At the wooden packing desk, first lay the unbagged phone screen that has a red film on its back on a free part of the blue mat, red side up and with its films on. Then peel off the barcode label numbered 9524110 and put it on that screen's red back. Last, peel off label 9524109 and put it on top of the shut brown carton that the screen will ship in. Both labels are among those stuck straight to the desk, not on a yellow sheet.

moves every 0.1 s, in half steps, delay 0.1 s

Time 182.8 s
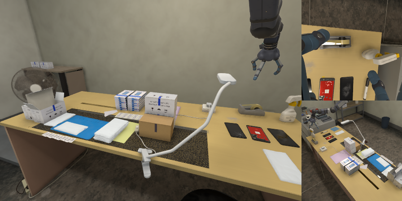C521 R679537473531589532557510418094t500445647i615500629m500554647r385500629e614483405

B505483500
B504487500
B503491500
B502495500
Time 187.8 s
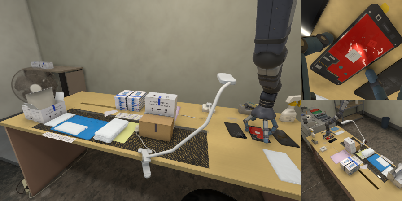C521 R645609418500600500593500465080t500451647i615500629m500548646r386500629e603509381

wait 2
R498504500
Rt500502500m501498500
Rt500506500m501494500
Rt500509500m501491500
R498502498t500512500m500488500
R498502498t500512500m500488500
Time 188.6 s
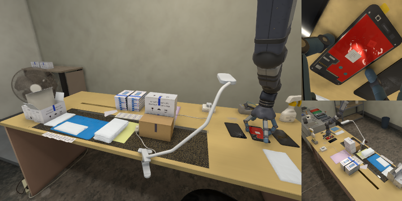C521 R645609418500600500594500465070t500457647i615500629m500543646r386500629e603509381

Rt500502500m500498500
Rt500507498i497500502m500489497r503500502
Rt500507498i494500505m500488497r506500505
Rt500508498i494500505m500486497r506500505
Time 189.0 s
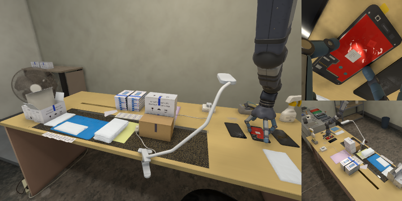C521 R645609418500600500594500465059t500464646i612500631m500539646r388500631e603509381

Rt500509497i494500505m500485496r506500505
Rt500510497i494500505m500484496r506500505
Rt500511497i493500505m500482495r507500505
Rt500512496i493500504m500481494r507500504
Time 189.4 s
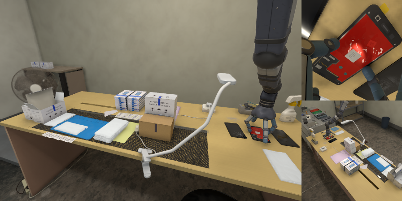C521 R645609418500600500594500465059t500464646i604500637m500539646r396500637e603509381

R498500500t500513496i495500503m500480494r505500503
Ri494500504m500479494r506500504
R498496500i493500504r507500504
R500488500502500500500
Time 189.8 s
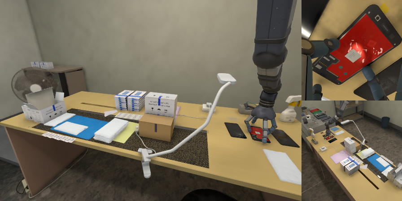C521 R645608418500600500594500465059t500464646i597500642m500539647r403500642e602509381

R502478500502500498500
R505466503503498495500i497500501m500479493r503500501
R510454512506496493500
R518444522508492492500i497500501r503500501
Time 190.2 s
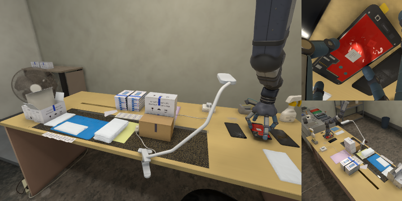C521 R646601419503600503594498466045t500470645i592500644m500530645r408500644e598512377

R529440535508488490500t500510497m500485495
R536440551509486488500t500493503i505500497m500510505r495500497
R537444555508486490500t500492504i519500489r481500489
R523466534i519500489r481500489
